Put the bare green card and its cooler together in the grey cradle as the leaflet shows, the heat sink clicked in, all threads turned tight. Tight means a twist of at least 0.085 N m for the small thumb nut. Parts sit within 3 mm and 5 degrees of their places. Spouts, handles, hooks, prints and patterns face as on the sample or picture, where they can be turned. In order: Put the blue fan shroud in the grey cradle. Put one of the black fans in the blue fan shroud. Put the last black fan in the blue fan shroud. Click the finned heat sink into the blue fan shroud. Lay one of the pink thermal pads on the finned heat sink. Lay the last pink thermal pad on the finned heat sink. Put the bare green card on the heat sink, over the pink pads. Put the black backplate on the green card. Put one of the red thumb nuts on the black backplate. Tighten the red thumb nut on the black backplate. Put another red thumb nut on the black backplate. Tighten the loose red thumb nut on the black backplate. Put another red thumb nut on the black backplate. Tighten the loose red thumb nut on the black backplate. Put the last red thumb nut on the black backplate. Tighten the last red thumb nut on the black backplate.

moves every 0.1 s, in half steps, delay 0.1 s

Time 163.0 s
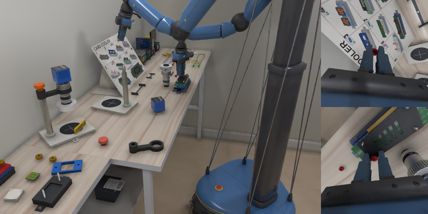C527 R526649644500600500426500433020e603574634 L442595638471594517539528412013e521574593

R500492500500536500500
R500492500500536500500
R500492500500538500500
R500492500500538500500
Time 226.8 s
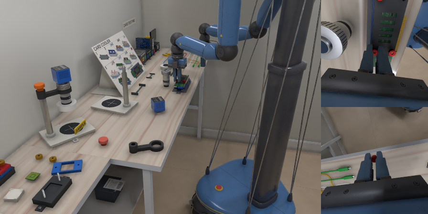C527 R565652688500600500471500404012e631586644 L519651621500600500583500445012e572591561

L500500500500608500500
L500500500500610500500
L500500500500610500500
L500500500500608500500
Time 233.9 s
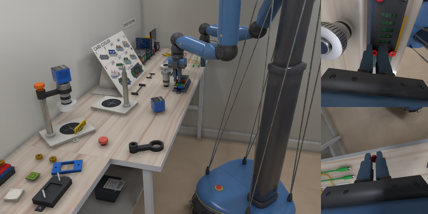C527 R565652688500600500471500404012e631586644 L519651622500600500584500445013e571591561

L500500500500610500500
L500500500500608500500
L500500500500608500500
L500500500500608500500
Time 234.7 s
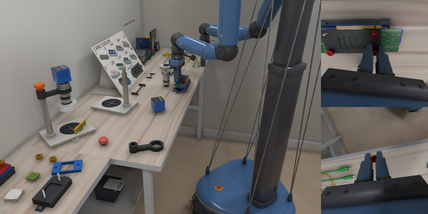C527 R565652688500600500471500404012e631586644 L519651621500600500437500423013e572591561

L500498500500608500500
L500498500500610500500
L500500500500610500500
L500498500500608500500
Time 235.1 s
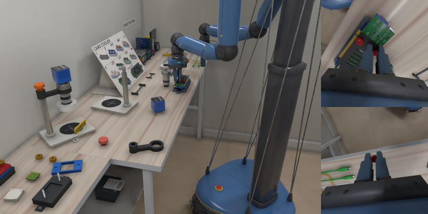C527 R565652688500600500471500404012e631586644 L519651621500600500400500495013e572591561

L500498500500608500500
L500498500500608500500
L500498500500608500500
L502498500500610500500
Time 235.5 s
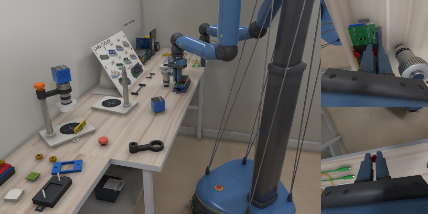C527 R565652688500600500471500404012e631586644 L519651621500600500429500570013e572591561

L502498500500610500500
L500498500500608500500
L500498500500608500500
L500498500500608500500
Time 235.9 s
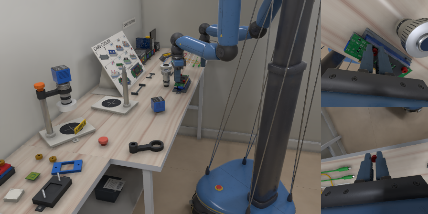C527 R565652688500600500471500404012e631586644 L519651622500600500504500600013e572591561

L502498500500602500510
L502498500500564500506
hold
hold
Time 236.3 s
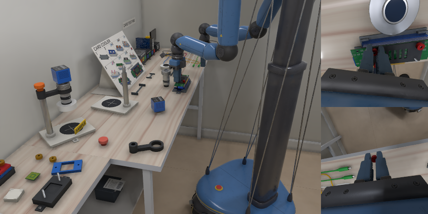C527 R565652688500600500471500404012e631586644 L519651622500600500560500580013e572591561

hold
hold
L500500500500492500500
L500500500500454500500
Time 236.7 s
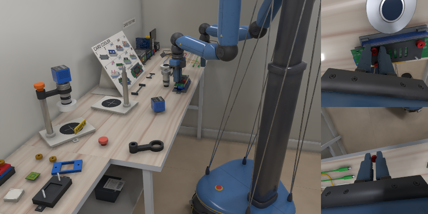C527 R565652688500600500471500404012e631586644 L520651621500600500559500581019e572591561

L500500500500412500500
L500500500500394500500
L500500500500392500500
L500500500500392500500
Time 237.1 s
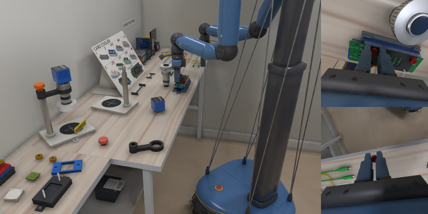C527 R565652688500600500471500404012e631586644 L519651622500600500498500600019e572591561

L500498500500392500500
L500498500500392500500
L500500500500392500500
L500500500500390500500
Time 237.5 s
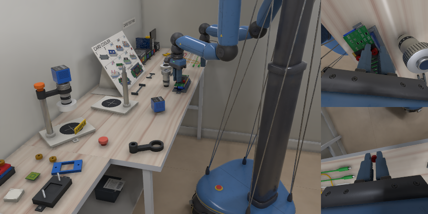C527 R565652688500600500471500404012e631586644 L519651622500600500425500566019e572591561

L500500498500390500500
L500500500500392500500
L500500500500392500500
L500498500500390500500
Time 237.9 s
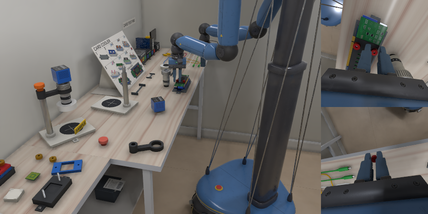C527 R565652688500600500471500404012e631586644 L519651622500600500401500488019e572591561

L500498500500390500500
L500500500500392500500
L502500500500392500500
L500498500500392500500
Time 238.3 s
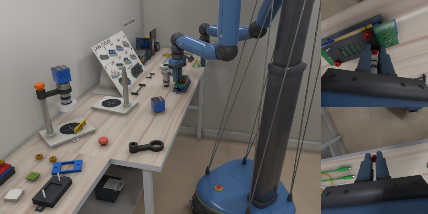C527 R565652688500600500471500404012e631586644 L519651622500600500451500413019e572591561

L500498500500390500500
L500500500500390500500
L500500500500392500500
L500500500500392500500
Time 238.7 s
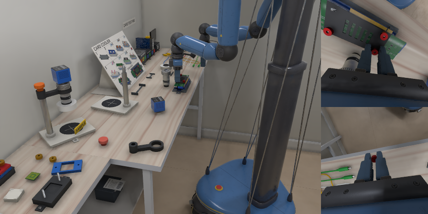C527 R565652688500600500471500404012e631586644 L519651622500600499522499402019e571591561

L500500500500392500500
L500500500500392500500
L502498500500392500500
L502498500500390500500
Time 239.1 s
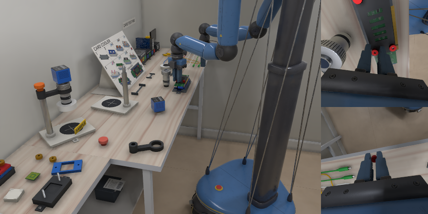C527 R565652688500600500471500404012e631586644 L519651622500600499587499450019e571591561

L500500498500390502500
L500500498500392502500
L500500500500400500500
L500500500500438500500
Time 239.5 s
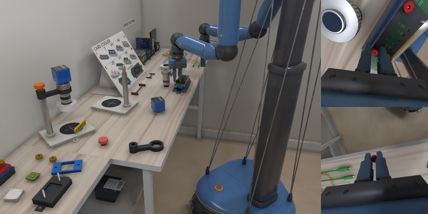C527 R565652688500600500471500404012e631586644 L519651621500600500595500530019e572591561

L500498500500478500500
hold
L500500500500500500481
hold
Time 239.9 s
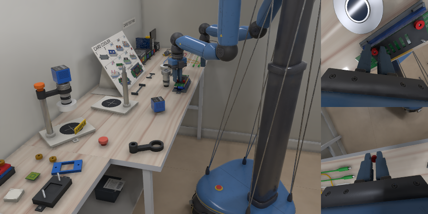C527 R565652688500600500471500404012e631586644 L519651621500600500588500548019e572591561

hold
hold
hold
hold
L500500500500546500500
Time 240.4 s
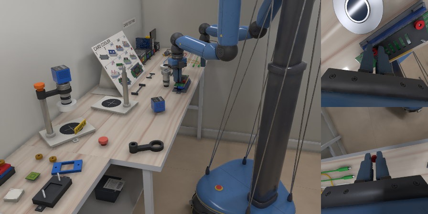C527 R565652688500600500471500404012e631586644 L519651621500600500588500548012e572591561

L500500500500594500500
L500500500500608500500
L500500500500608500500
L500500500500608500500
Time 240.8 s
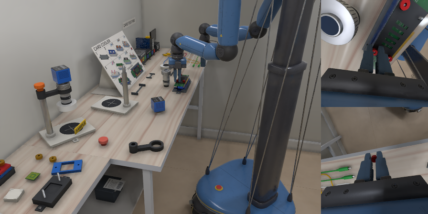C527 R565652688500600500471500404012e631586644 L519651621500600500599500484012e572591561

L500500500500610500500
L500500500500610500500
L500500500500608500500
L500500500500608500500
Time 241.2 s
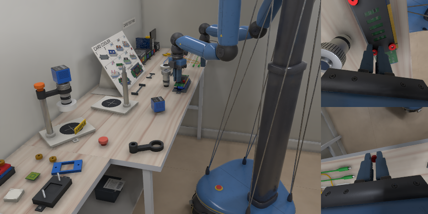C527 R565652688500600500471500404012e631586644 L519651621500600500545500411012e572591561

L500500500500610500500
L500500500500610500500
L500500500500608500500
L500500500500608500500
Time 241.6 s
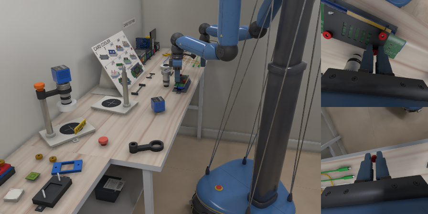C527 R565652688500600500471500404012e631586644 L519651621500600500464500407012e572591561

L500500500500610500500
L500500500500610500500
L500500500500608500500
L500500500500608500500
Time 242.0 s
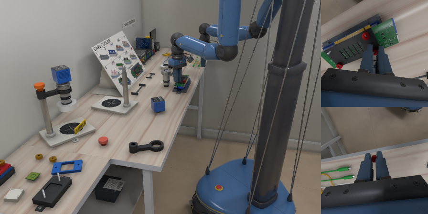C527 R565652688500600500471500404012e631586644 L519651621500600500407500464012e572591561

L500500500500610500500
L500500500500610500500
L500500500500608500500
L500500500500608500500
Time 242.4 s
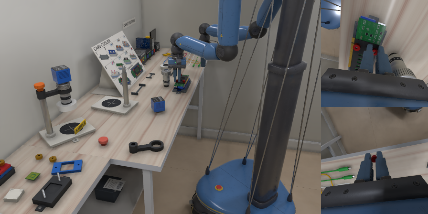C527 R565652688500600500471500404012e631586644 L519651621500600500407500536012e572591561

L500500500500608500500
L500500500500610500500
L500500500500610500500
L502500500500610500500
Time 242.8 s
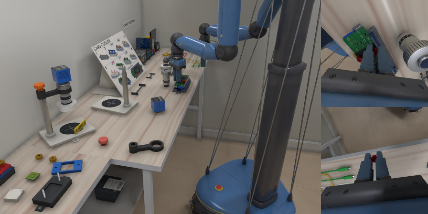C527 R565652688500600500471500404012e631586644 L519651621500600500464500593012e572591561

L502500500500610500500
L502500500500610500500
L502500500500604500510
L500498500500566500506
